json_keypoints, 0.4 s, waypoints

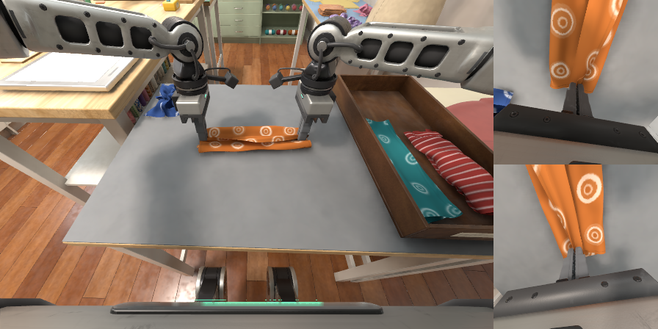R 459 -146 29, -9 0 -100, 100 1 -9, 2. L 459 116 29, -9 0 -100, -100 -1 9, 2. Base. Head 0 53. Camera 114 0 352, 61 0 -80, 0 -100 0
{"right": {"points": [469.7, -145.4, 148.6, 448.3, -145.8, 30.1, 470.5, -145.6, 28.1]}, "left": {"points": [469.7, 115.7, 148.4, 447.9, 115.7, 29.9, 469.8, 116.1, 27.9]}, "base": [0.0, 0.0, 0.000], "head": [0.001, 0.920]}

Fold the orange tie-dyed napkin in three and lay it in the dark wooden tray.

{"right": {"points": [489.5, -147.6, 154.8, 455.1, -146.8, 39.1, 480.0, -146.8, 34.5]}, "left": {"points": [490.7, 115.5, 153.8, 455.6, 115.4, 38.4, 480.1, 115.8, 33.6]}}
